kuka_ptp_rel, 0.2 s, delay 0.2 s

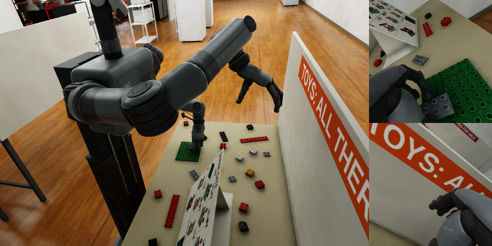R joints 94 42 -63 95 -114 91 -109, 537 51 1238, 0 0 -100, 100 0 0, 96, tips 17 -13 122, 29 106 123, 6 107 125, -18 107 121. L joints -42 17 5 122 59 -79 -82, 209 287 786, -7 -2 -100, -34 94 0, 14, tips 17 -25 108, 26 -66 109, 6 -45 64, -14 -43 56. Torso joints 767. Base. Camera 590 -631 1606, -36 76 -55, 92 37 -9

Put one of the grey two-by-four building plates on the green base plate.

L: PTP_REL {A1 -0.10, A2 -0.11, A3 0.13, A4 -0.02, A5 0.14, A6 0.13, A7 -0.12}
L: GRIP(0.0)
